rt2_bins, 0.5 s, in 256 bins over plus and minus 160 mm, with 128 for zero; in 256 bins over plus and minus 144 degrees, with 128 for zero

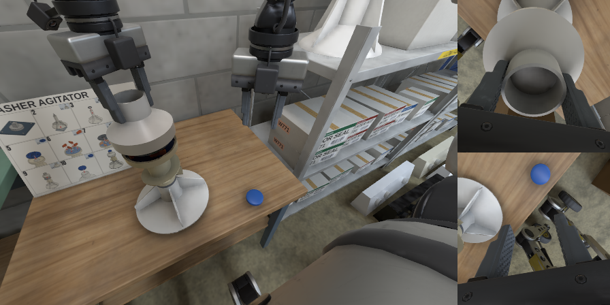R 341 -223 321, 1 -1 -100, -64 -77 0, 46. L 449 -5 351, -1 0 -100, 60 -80 -1, 58. Base. Camera 112 -37 517, 63 -32 -71, -45 -89 0

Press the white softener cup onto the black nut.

0 128 128 128 128 128 128 148 128 128 117 128 128 128 145 128 128 128
